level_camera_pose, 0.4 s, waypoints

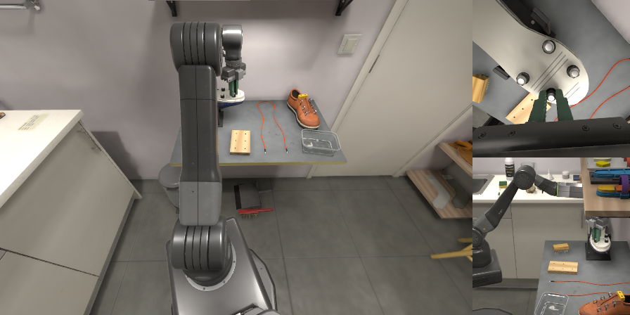R -12 437 786, 0 100 0, 70 0 72, 15. Camera 608, 0 75 66, 100 0 0
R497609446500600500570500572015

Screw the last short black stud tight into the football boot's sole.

R497609446500600500600500492000
